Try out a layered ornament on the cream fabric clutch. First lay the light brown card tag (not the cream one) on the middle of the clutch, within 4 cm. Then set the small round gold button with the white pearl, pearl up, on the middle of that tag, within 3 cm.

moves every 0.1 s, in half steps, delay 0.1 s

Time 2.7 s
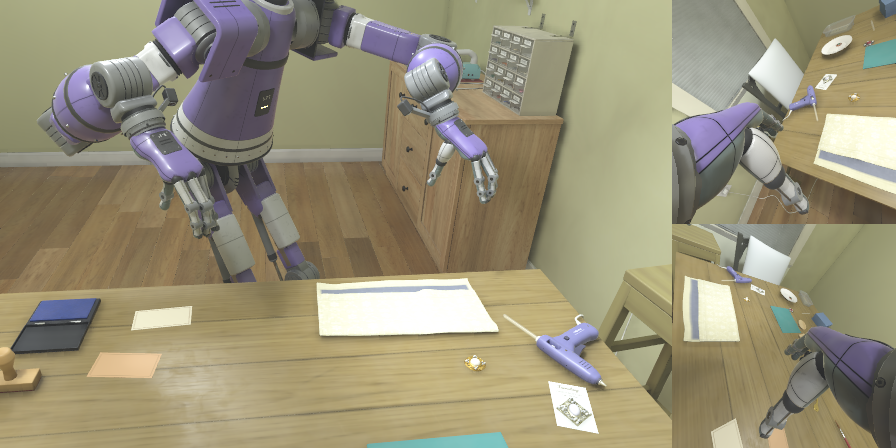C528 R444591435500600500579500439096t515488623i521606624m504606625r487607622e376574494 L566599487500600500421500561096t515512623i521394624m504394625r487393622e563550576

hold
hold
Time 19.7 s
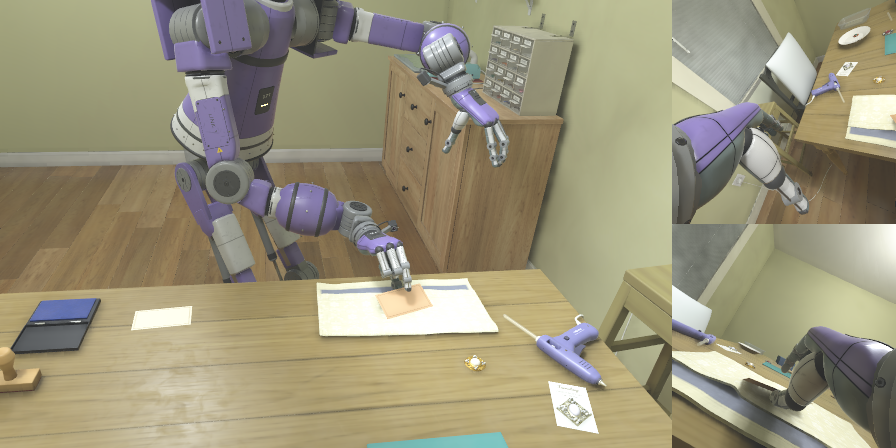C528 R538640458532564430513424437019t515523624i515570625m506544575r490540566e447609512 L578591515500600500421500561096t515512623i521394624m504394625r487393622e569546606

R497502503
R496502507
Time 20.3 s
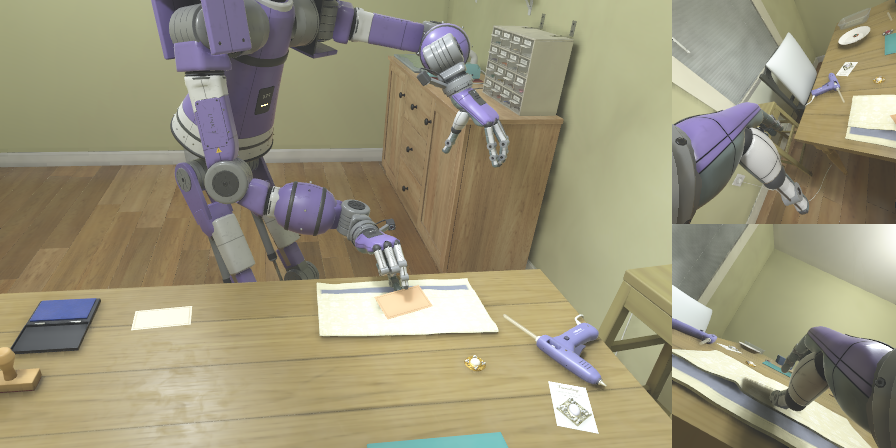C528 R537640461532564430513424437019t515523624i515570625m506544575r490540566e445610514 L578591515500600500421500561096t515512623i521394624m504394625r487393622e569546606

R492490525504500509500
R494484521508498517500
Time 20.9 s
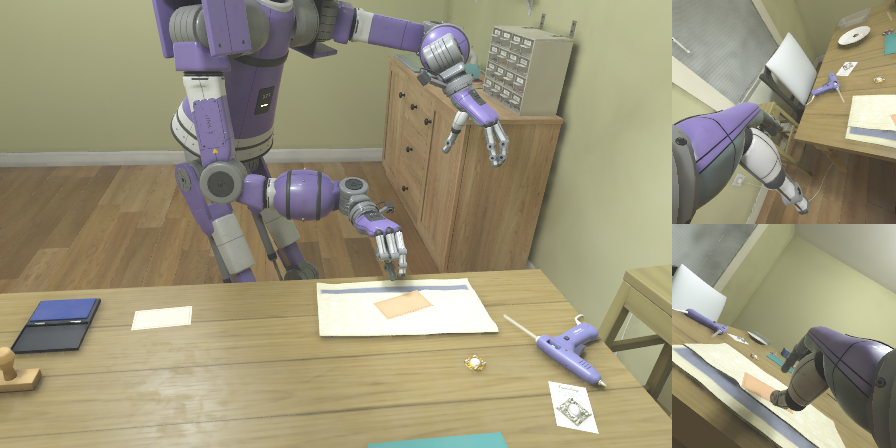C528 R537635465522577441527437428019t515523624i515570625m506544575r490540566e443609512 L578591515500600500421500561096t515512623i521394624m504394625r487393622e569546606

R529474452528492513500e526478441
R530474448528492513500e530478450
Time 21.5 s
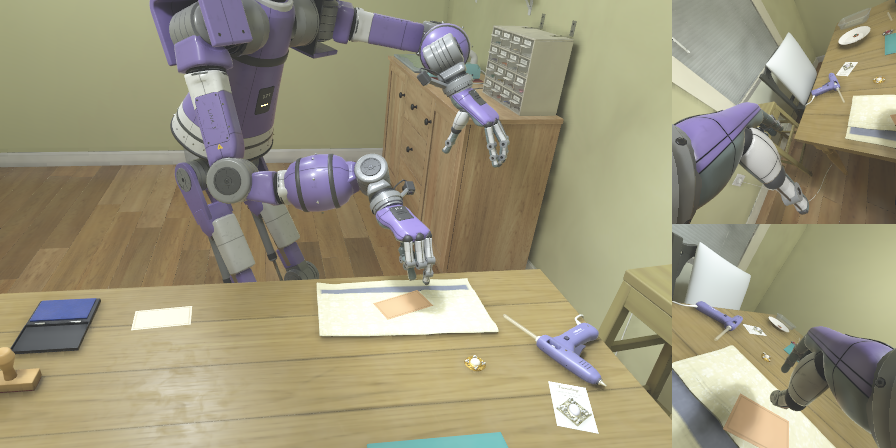C528 R545629451515593467539463416019t515523624i515570625m506544575r490540566e453602497 L578591515500600500421500561096t515512623i521394624m504394625r487393622e569546606

R507494489506498502500
hold
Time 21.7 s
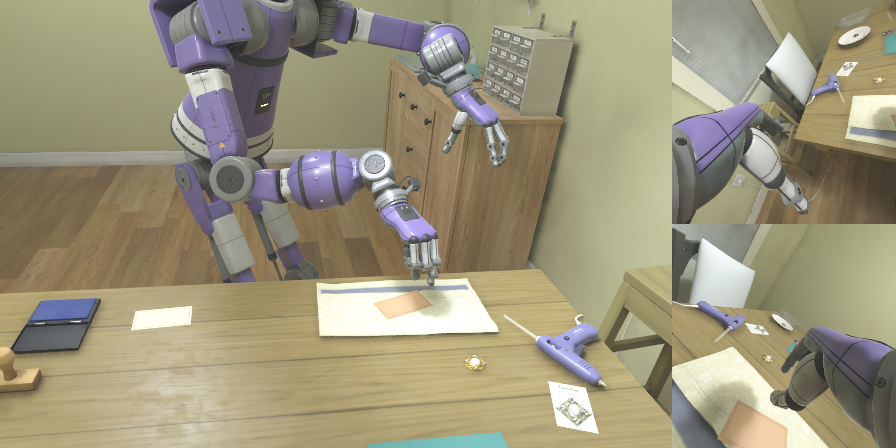C528 R546628450515594469541466415019t515523624i515570625m506544575r490540566e454602496 L578591515500600500421500561096t515512623i521394624m504394625r487393622e569546606

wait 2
R500498500 L500498500
Re501506496 Le502500501
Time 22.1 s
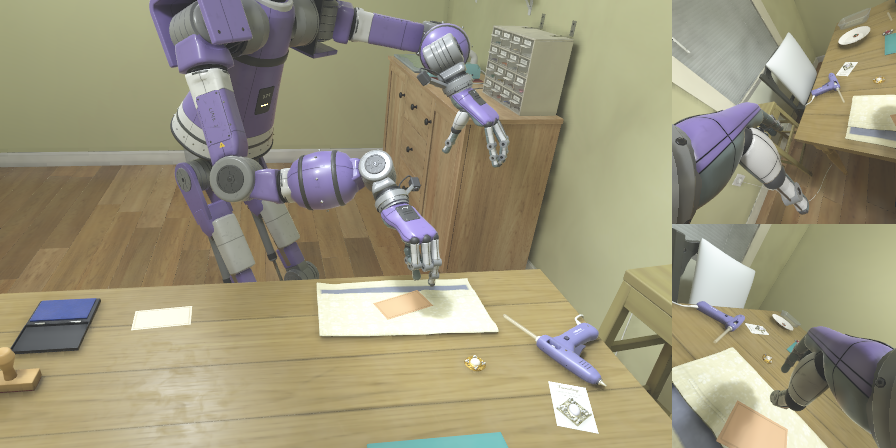C528 R546628450515594469540466415019t515523624i515570625m506544575r490540566e454602496 L578591515500600500421500561096t515512623i521394624m504394625r487393622e569546606

R500498500e502514494 L500498500e504504499
Re502522492 L500498500e506512500
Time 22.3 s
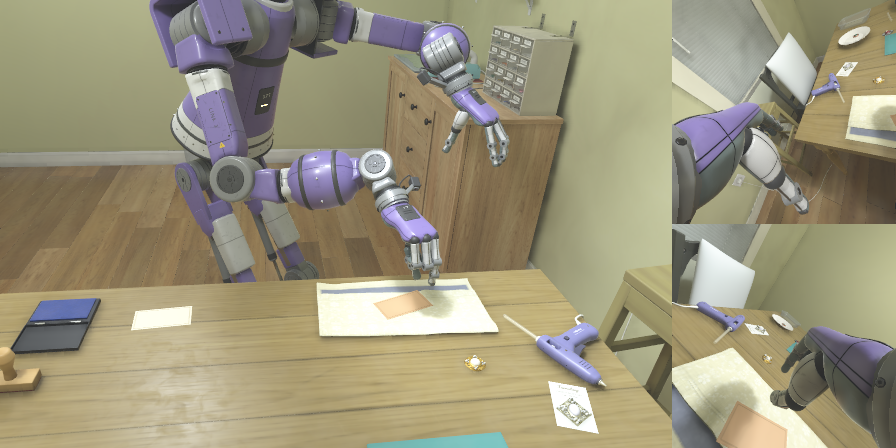C528 R546628450515594469540466415019t515523624i515570625m506544575r490540566e454603496 L578591515500600500421500561096t515512623i521394624m504394625r487393622e570546606

Re504526493 Le507516498
Re506532491 Le509520498
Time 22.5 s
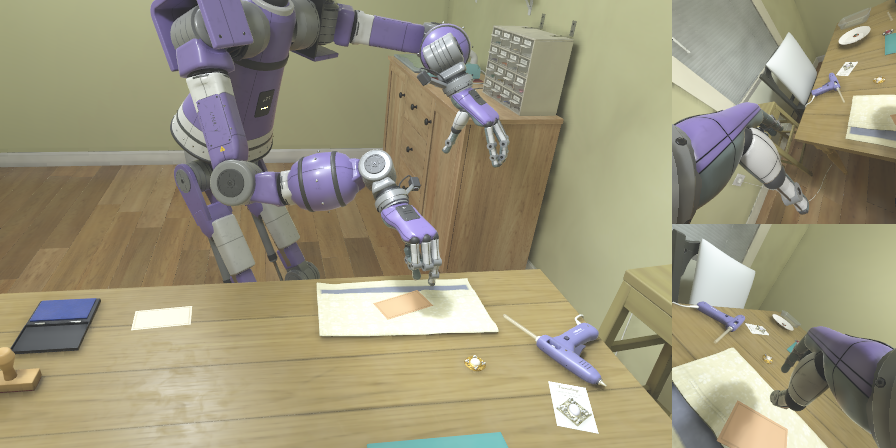C528 R546628450515594469540466415019t515523624i515570625m506544575r490540566e454606495 L578591515500600500421500561096t515512623i521394624m504394625r487393622e571548605

R501496498e509534490 Le509524496
Re511538490 Le509526496
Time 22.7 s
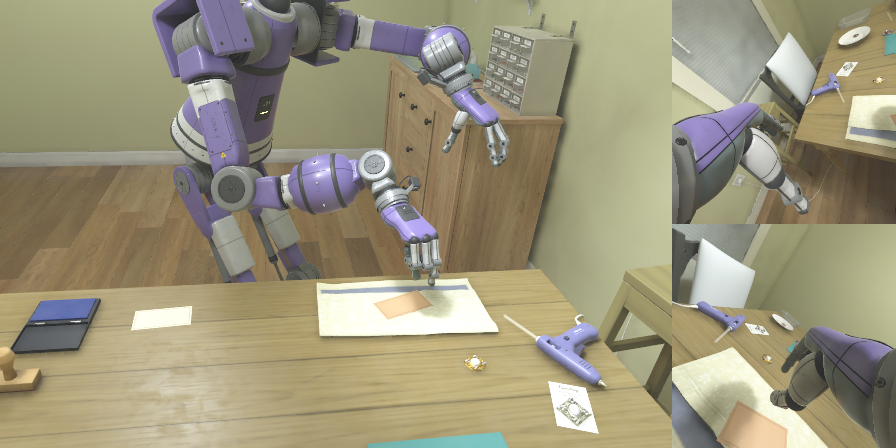C528 R546628450515594469541466415019t515523624i515570625m506544575r490540566e455609494 L578591515500600500421500561096t515512623i521394624m504394625r487393622e572551605

Re511538490 Le508526494
Re513538491 Le508526494
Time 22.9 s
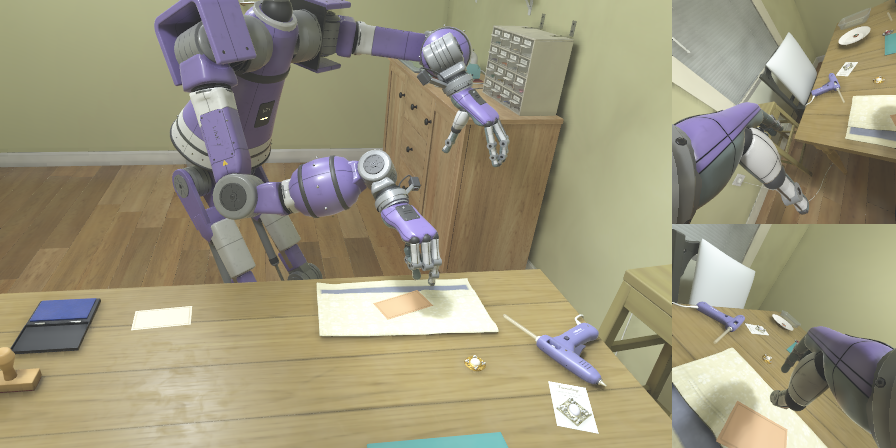C528 R546628450515594469540466415019t515523624i515570625m506544575r490540566e456613493 L578591515500600500421500561096t515512623i521394624m504394625r487393622e572553605

R500498500e513538489 Le508524494
Re515536489 Le508524494
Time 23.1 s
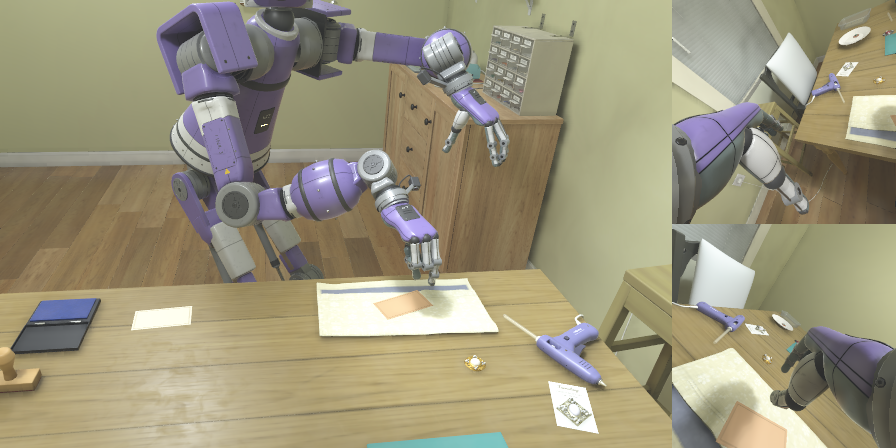C528 R546627450515594469540466415019t515523624i515570625m506544575r490540566e458617492 L578591515500600500421500561096t515512623i521394624m504394625r487393622e573556604

R500500500e515536489 L500500500e506526493
Re515534491 Le506524493
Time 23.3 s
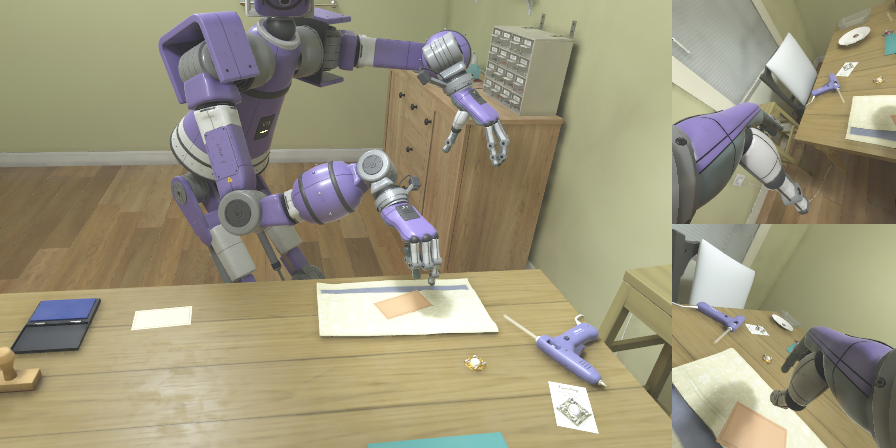C528 R546627450515594469540466415019t515523624i515570625m506544575r490540566e459621491 L578591515500600500421500561096t515512623i521394624m504394625r487393622e574559603

Re515530491 Le506522493
R500500500e514524493 L501500498e504518493
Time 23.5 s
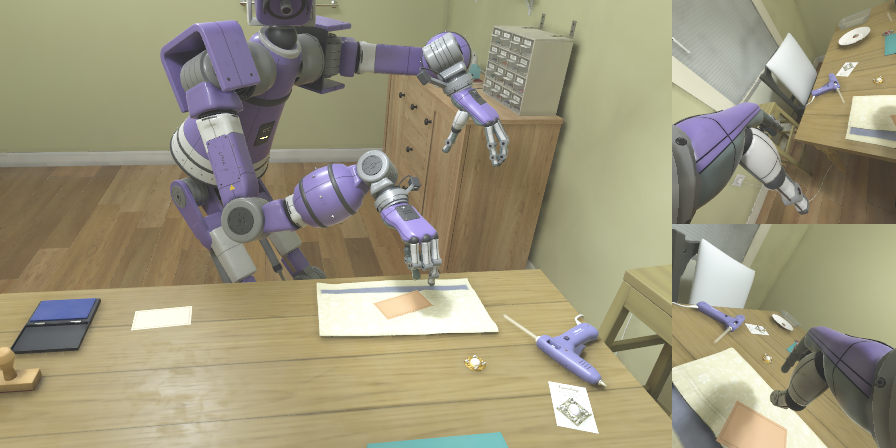C528 R546628450515594469540466415019t515523624i515570625m506544575r490540566e461624490 L578591515500600500421500561096t515512623i521394624m504394625r487393622e574561603

Re512520495 Le503516495
R500502500e509516496 L502502501e503512497
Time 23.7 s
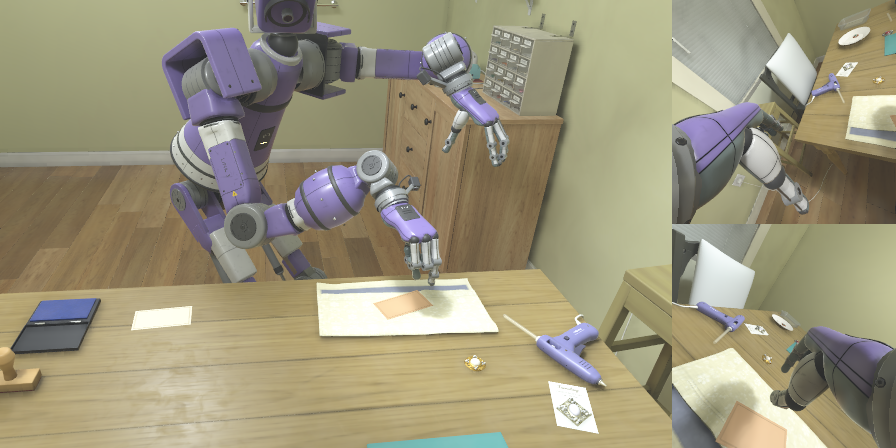C528 R546628450515594469540466415019t515523624i515570625m506544575r490540566e462627489 L578591515500600500421500561096t515512623i521394624m504394625r487393622e575563602

Re507512496 Le502508499
hold
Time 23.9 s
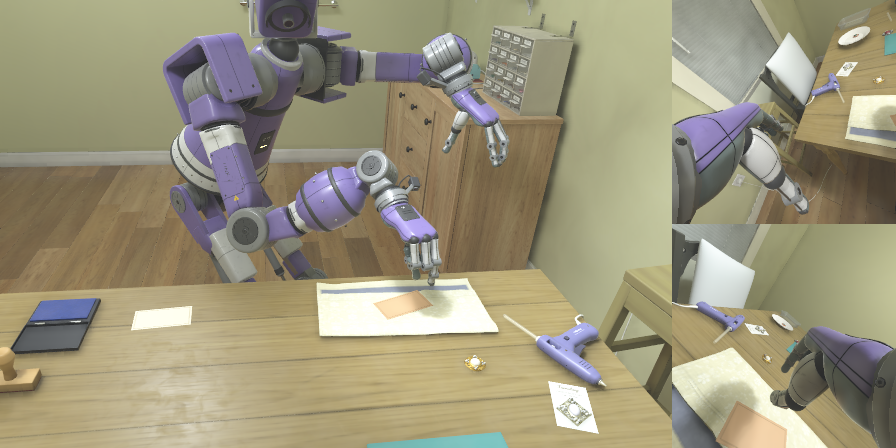C528 R546628450515594469540466415019t515523624i515570625m506544575r490540566e463628489 L578591515500600500421500561096t515512623i521394624m504394625r487393622e575564602

hold
hold
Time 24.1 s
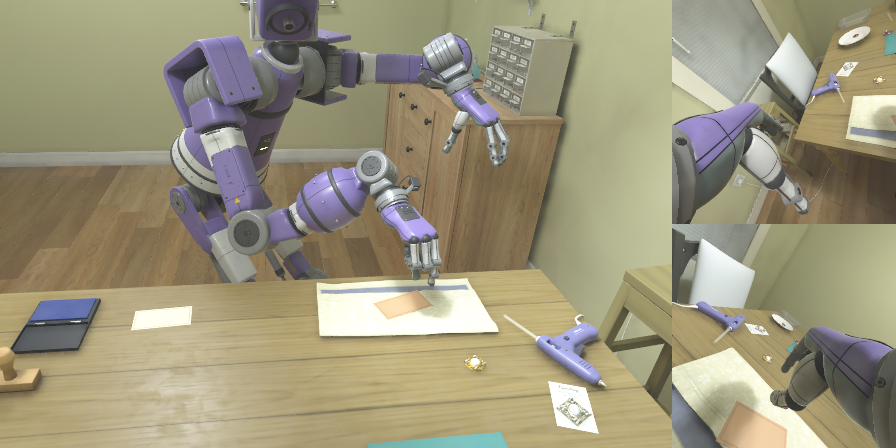C528 R546628450515594469540466415019t515523624i515570625m506544575r490540566e463628489 L578591515500600500421500561096t515512623i521394624m504394625r487393622e575564602

hold
hold
Rt500497501i500505501
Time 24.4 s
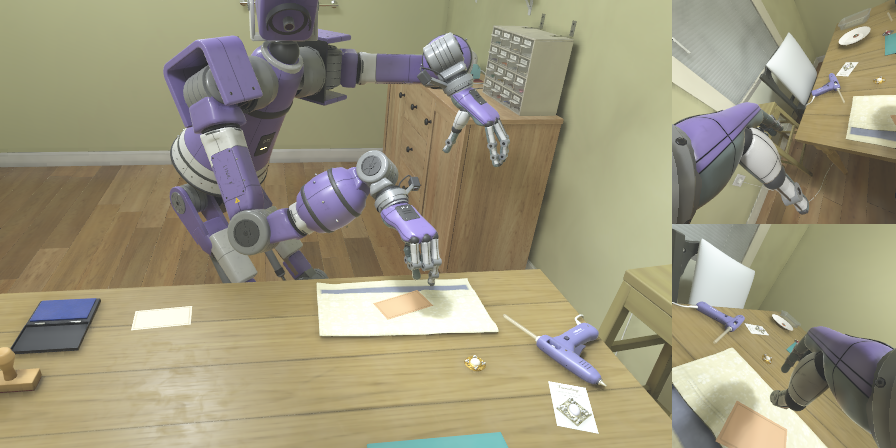C528 R546628450515594469540466415019t515523624i515570625m506544575r490540566e463628489 L578591515500600500421500561096t515512623i521394624m504394625r487393622e575564602

R500502500t499487502i499516502
Rt500475501i500527501
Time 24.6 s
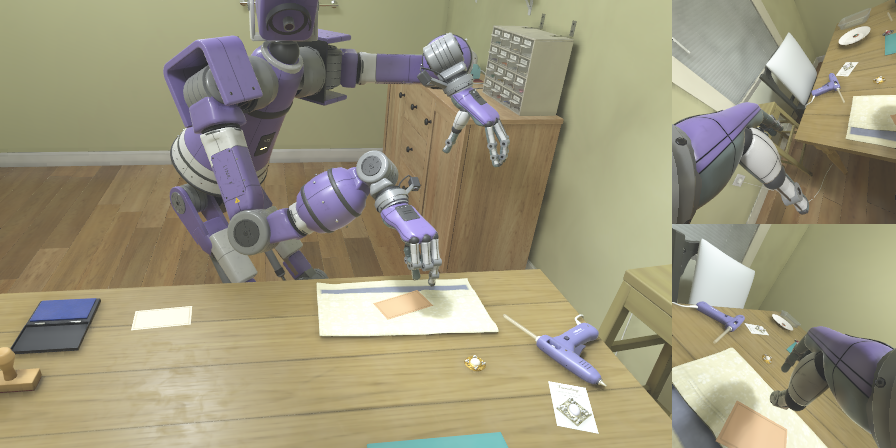C528 R546628450515594469540466415032t515516626i515581627m506544575r490540566e463628489 L578591515500600500421500561096t515512623i521394624m504394625r487393622e575564602

Rt500470498i500527498
Rt501477496i501519496
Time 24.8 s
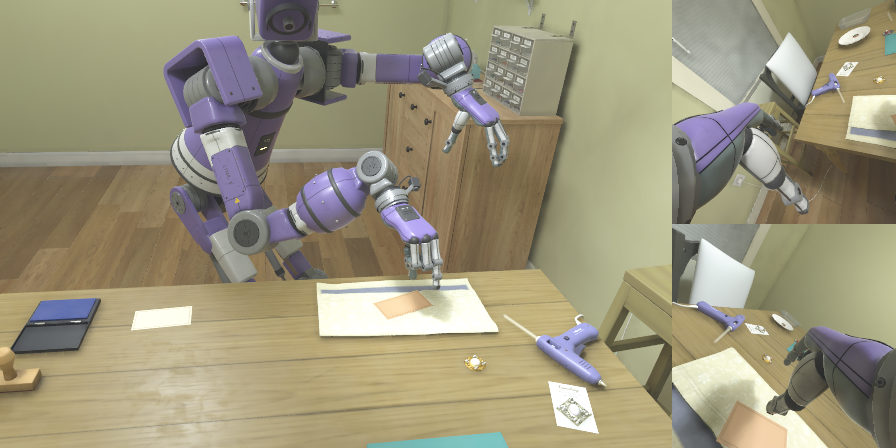C528 R546628450515594469540466415061t515496625i515599626m506544575r490540566e463628489 L578591515500600500421500561096t515512623i521394624m504394625r487393622e575564602

Rt500487497
hold
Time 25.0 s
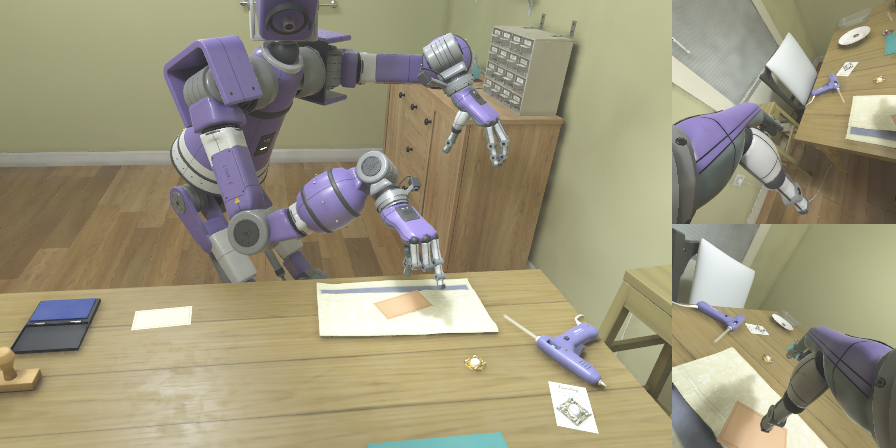C528 R546628450515594469540466415068t515489623i515602625m506544575r490540566e463628489 L578591515500600500421500561096t515512623i521394624m504394625r487393622e575564602

hold
R511502482505496503500t500506501i500499500
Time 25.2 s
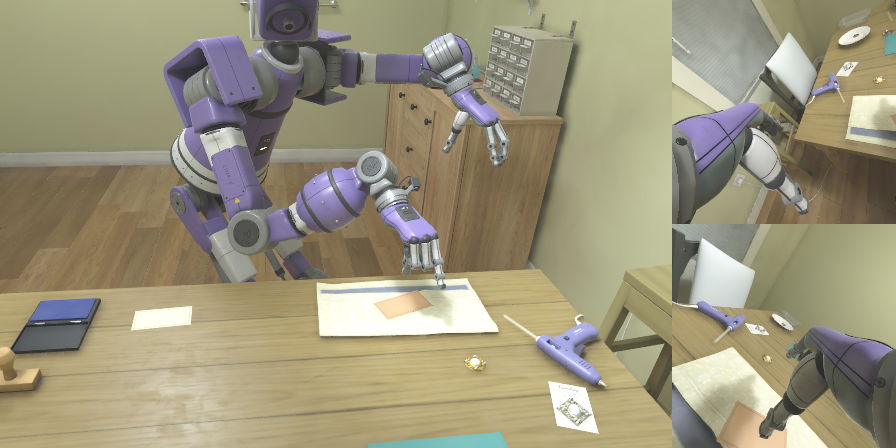C528 R546628449515594469541466415070t515487623i515601625m506544575r490540566e463628489 L578591515500600500421500561096t515512623i521394624m504394625r487393622e575564602

R524506465509494506500t500512501i499494500
R532508448513492507500t500513501i499490500
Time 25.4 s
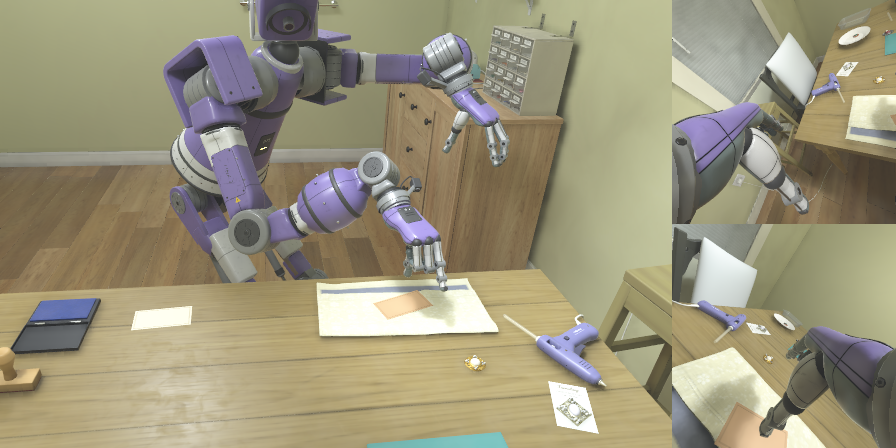C528 R549629445513596474544471415058t515496624i515594627m506544575r490540566e465626487 L578591515500600500421500561096t515512623i521394624m504394625r487393622e575564602

R535508445514490508500t500511499i500494499
R536508441514488508500t500511493
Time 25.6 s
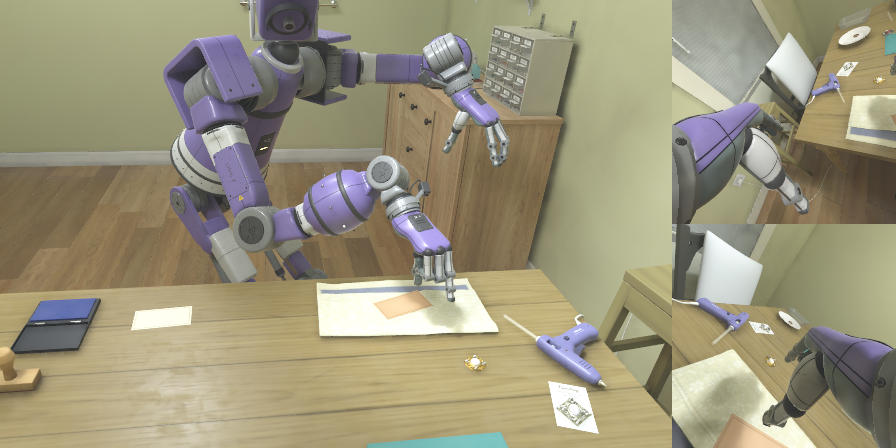C528 R551629440511597478547475415051t515501624i515590626m506544575r490540566e468623484 L578591515500600500421500561096t515512623i521394624m504394625r487393622e575564602

R536508441514488510500t500513485i500495491
R536508441514490510500t501511484i501489483
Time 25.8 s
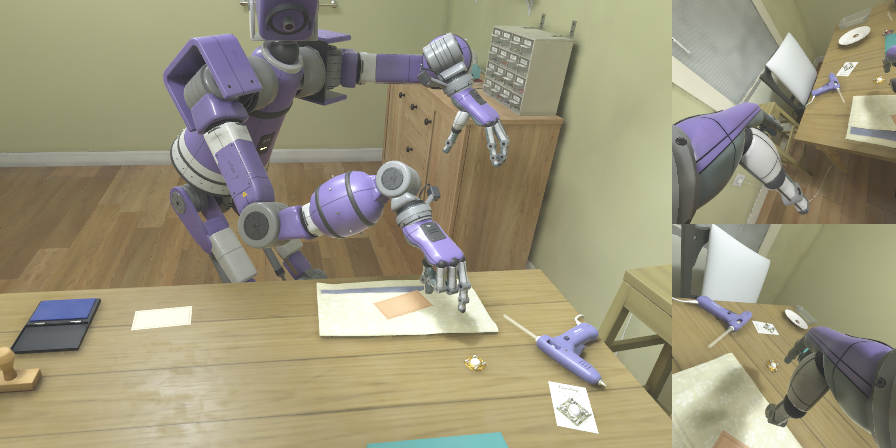C528 R556631433507599485552484416037t515513614i515585622m506544575r490540566e472618481 L578591515500600500421500561096t515512623i521394624m504394625r487393622e575564602

R538508442516490508500t500504491i501490483
R538512440518488509500t500503497i500498499m500500499
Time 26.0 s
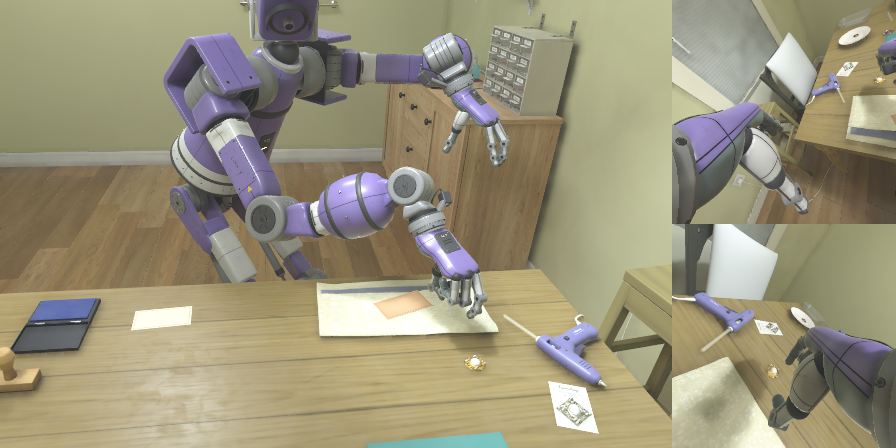C528 R560632427504600492556491417031t516515608i516578609m506544575r490540566e477613479 L578591515500600500421500561096t515512623i521394624m504394625r487393622e575564602

R536518441518486511500t500509497i500495503m500500497r500500498
R531530450513490507500t500500501i500499499m500500499r500501500
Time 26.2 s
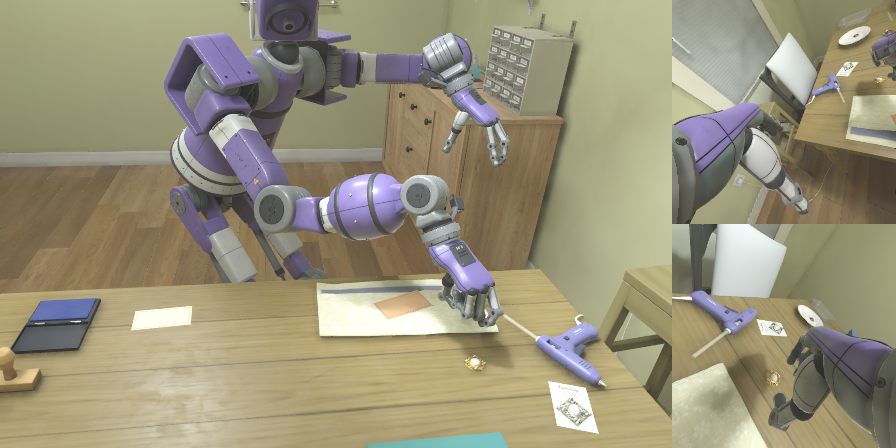C528 R563633422501600497559497419029t516518608i515579615m506544574r490540566e483604476 L578591515500600500421500561096t515512623i521394624m504394625r487393622e575564602

R524542465505496503500t500505500i501491492m500500499r500500499
R512550478502498501500t500496500i499504498m500500502r500500501
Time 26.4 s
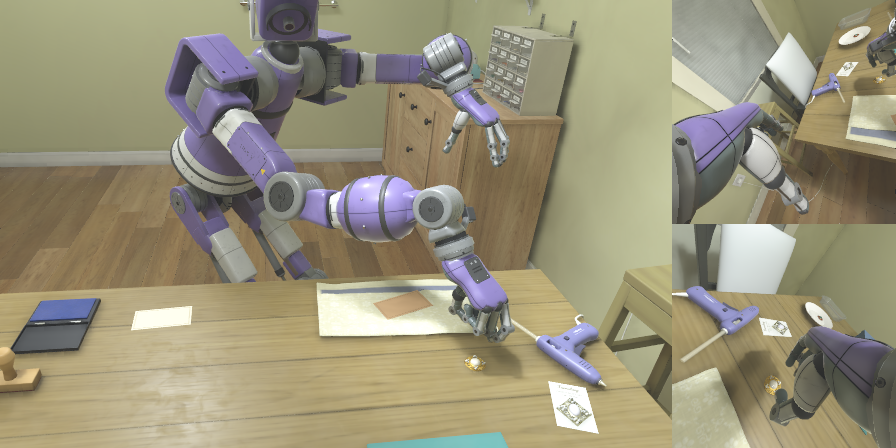C528 R565639418499600501561501421024t516520608i516573608m506544573r490540565e486599475 L578591515500600500421500561096t515512623i521394624m504394625r487393622e575564602

R506546491t500499499i499503500m500500501
R501530496t500496499i499504499m500500501
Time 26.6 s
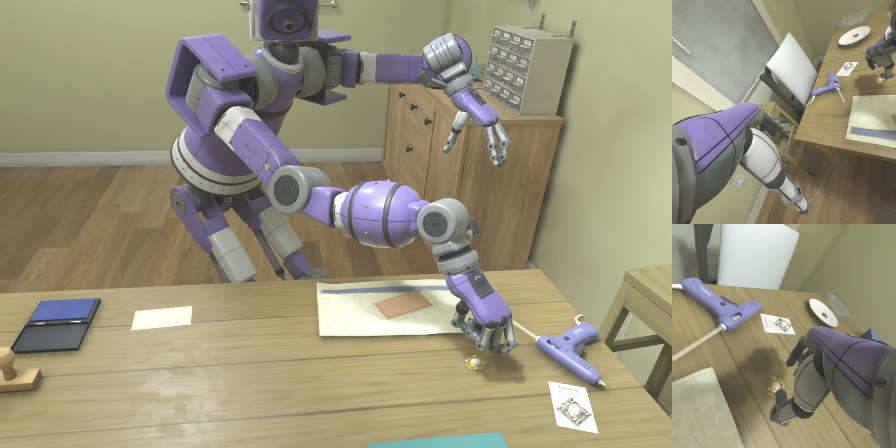C528 R566644417499600501561501421028t516518607i516578610m506544574r490540566e487598476 L578591515500600500421500561096t515512623i521394624m504394625r487393622e575564602

R501512498i500500497
Ri500500498
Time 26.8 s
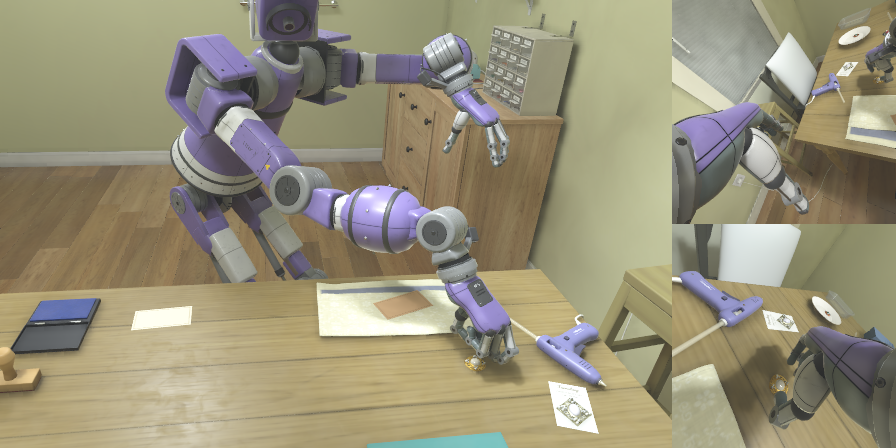C528 R566644417499600501561501421029t516516607i516577608m506544574r490540566e487598476 L578591515500600500421500561096t515512623i521394624m504394625r487393622e575564602

hold
R500502500
R500512500
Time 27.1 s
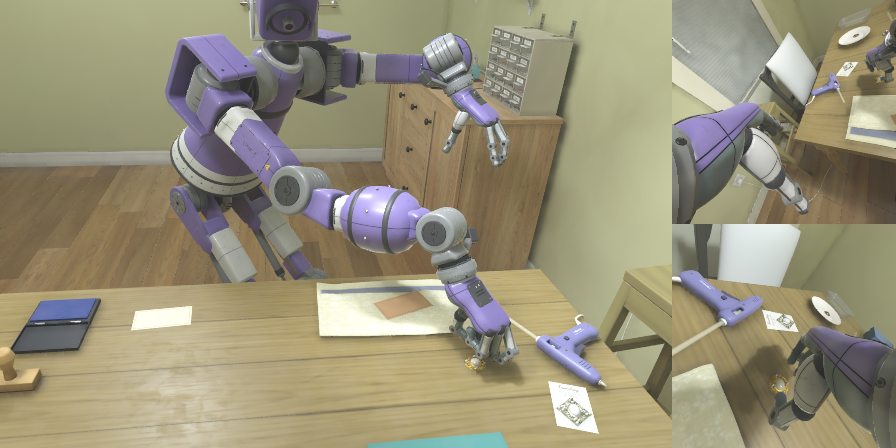C528 R566644417500600500561501421030t516516607i516578607m506544574r490540566e487598476 L578591515500600500421500561096t515512623i521394624m504394625r487393622e575564602

R500522500
R498526499
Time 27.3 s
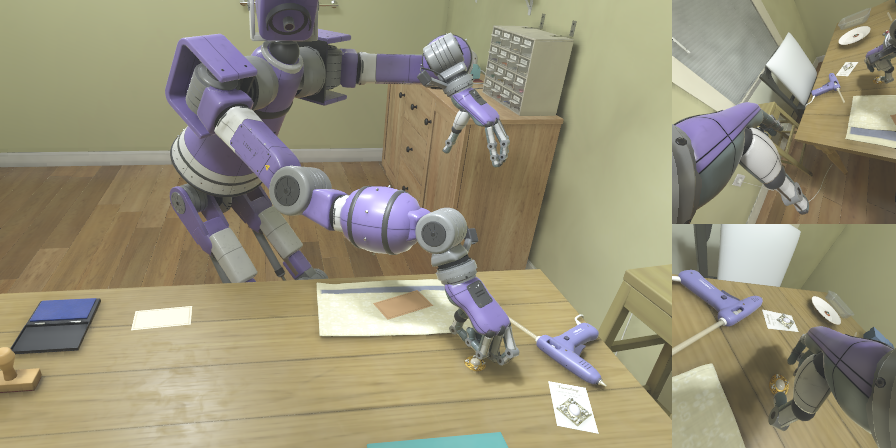C528 R566646417500600500561501421030t516516607i516578607m506544574r490540566e488598476 L578591515500600500421500561096t515512623i521394624m504394625r487393622e575564602

R500524500
R500524500
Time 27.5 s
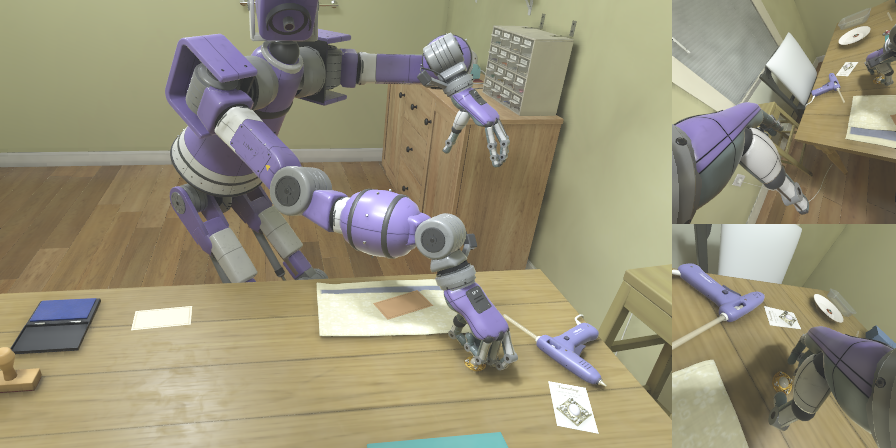C528 R566649417499600501561501421030t516516607i516578607m506544574r490540566e488599477 L578591515500600500421500561096t515512623i521394624m504394625r487393622e575564602

R500518500
R500512500
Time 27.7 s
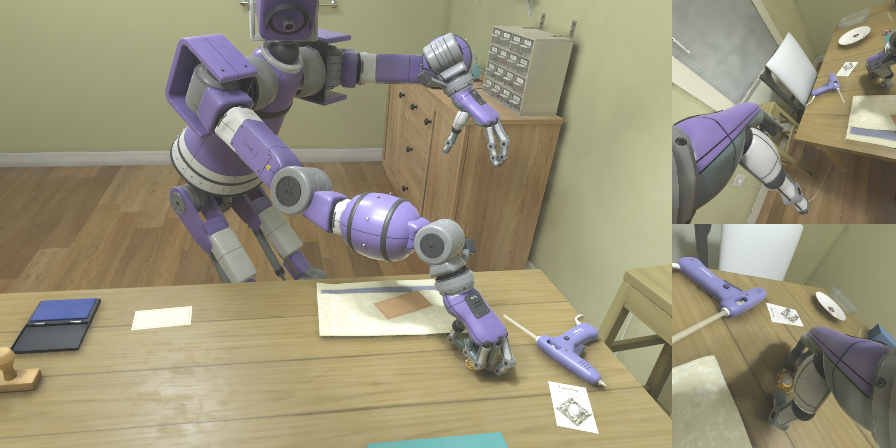C528 R566651417499600500561501421030t516516607i516578607m506544574r490540566e488598477 L578591515500600500421500561096t515512623i521394624m504394625r487393622e575564602

hold
hold
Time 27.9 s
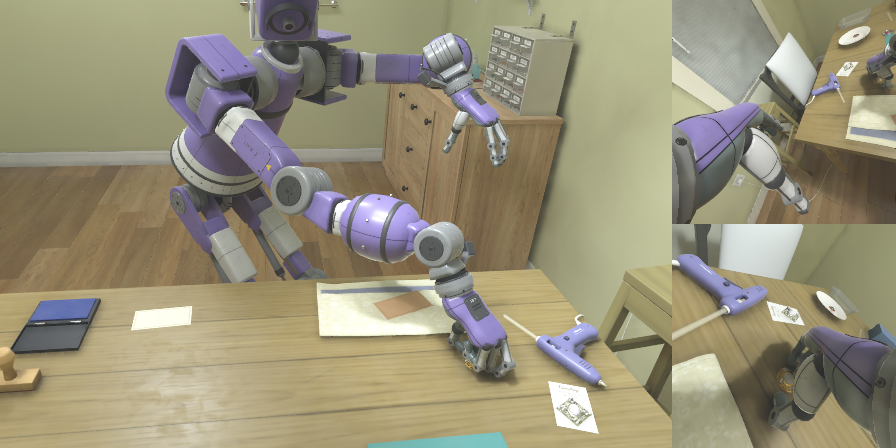C528 R566651417500600500561501421030t515516607i516578607m506544574r490540566e488598477 L578591515500600500421500561096t515512623i521394624m504394625r487393622e575564602

Rt501502499i500497500
Rt501505499i500495500
hold
